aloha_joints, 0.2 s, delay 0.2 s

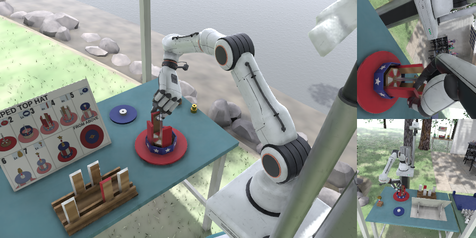R joints 12 52 69 -105 -125 28, 625 30 952, 14 58 -80, -97 25 1, 10, tips 21 43 176, 22 87 178, 9 62 93, -14 60 83, -31 58 75. Torso joints 573. Base. Camera -168 661 1857, 53 -51 -68, -66 -75 4
[0.204, 0.900, 1.203, -1.830, -2.189, 0.496, 0.07, 0.021, 0.043, 0.176, 0.022, 0.087, 0.178, 0.009, 0.062, 0.093, -0.014, 0.060, 0.083, -0.031, 0.058, 0.075, 0.573, 0.000, 0.000, 0.000]

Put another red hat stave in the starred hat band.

[0.205, 0.876, 1.201, -1.806, -2.226, 0.531, 0.08, 0.021, 0.043, 0.176, 0.021, 0.090, 0.178, 0.009, 0.062, 0.101, -0.014, 0.058, 0.091, -0.031, 0.056, 0.081, 0.573, 0.000, 0.000, 0.000]
